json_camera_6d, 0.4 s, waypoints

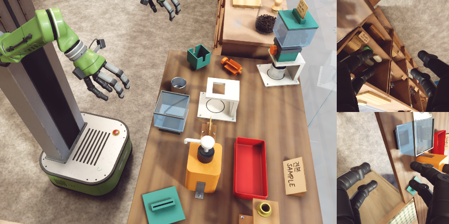R -162 -63 876, 55 64 54, 74 -7 -67, 67, tips 18 -46 147, 18 38 147, -18 38 147, -18 -38 147. L -9 -413 1175, 25 40 88, -72 -52 45, 76, tips 18 50 147, 18 -42 147, -18 -42 147, -18 42 147. Base. Camera 817, 0 -61 -79
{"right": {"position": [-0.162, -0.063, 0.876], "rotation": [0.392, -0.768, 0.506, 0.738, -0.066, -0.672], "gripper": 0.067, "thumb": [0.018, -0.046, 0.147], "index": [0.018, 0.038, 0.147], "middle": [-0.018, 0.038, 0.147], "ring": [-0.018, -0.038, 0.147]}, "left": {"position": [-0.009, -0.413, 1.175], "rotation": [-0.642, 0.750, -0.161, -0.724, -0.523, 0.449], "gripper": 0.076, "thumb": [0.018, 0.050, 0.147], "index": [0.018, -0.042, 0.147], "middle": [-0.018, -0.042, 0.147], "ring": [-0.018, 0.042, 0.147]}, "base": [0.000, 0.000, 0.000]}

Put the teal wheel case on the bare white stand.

{"right": {"position": [-0.162, -0.063, 0.876], "rotation": [0.391, -0.769, 0.506, 0.738, -0.066, -0.671], "gripper": 0.042, "thumb": [0.018, -0.029, 0.147], "index": [0.018, 0.027, 0.147], "middle": [-0.018, 0.027, 0.147], "ring": [-0.018, -0.027, 0.147]}, "left": {"position": [0.023, -0.431, 1.186], "rotation": [-0.643, 0.765, -0.025, -0.693, -0.568, 0.444], "gripper": 0.086, "thumb": [0.018, 0.051, 0.147], "index": [0.018, -0.051, 0.147], "middle": [-0.018, -0.051, 0.147], "ring": [-0.018, 0.051, 0.147]}, "base": [0.000, 0.000, 0.000]}
